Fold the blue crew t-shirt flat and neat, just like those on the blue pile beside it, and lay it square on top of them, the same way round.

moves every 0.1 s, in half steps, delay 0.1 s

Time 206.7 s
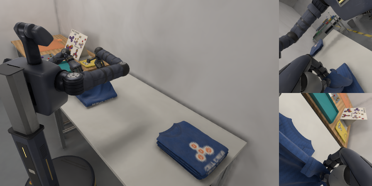C531 R425672618532594510440512579003t516541623i521560625m504558625r487555622l472555609e477626533 L385672583529594482440533573000t516456622i519440626m504442625r488447622l473445609e300674581

R479524525 L476524522
R481522524497500499500 L478524521497500499500
R482522526 L478524521
R482524526 L476526522497500499500
R482528521499500498500 L480528520496500500500
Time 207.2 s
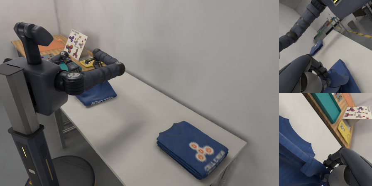C531 R420678625532594508440514579003t516541623i521560625m504558625r487555622l472555609e469629539 L378678589531593480441536572000t516456622i519440626m504442625r488447622l473445609e295675578

R485530518497500499500 L485530516496500500500
R487532517 L484532514497502499500
R487534517498500501500 L484532514497502499500
R487534517 L485532516497500499500
R485532518499500498500e474510516 L485532516497500499500
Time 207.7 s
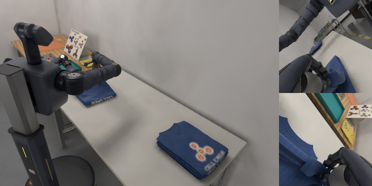C531 R416687630533594506440516578003t516541623i521560625m504558625r487555622l472555609e463634544 L374687594532592476442539571000t516456622i519440626m504442625r488447622l473445609e293677576

R485532516497500499500e472508517 L485532516497500499500
R487532516 L484532514497500499500
R490530514497500499500 L487530511497500499500
R493528511 L491528510497500499500
R495526508497502499500m501490496 L493528509497500499500
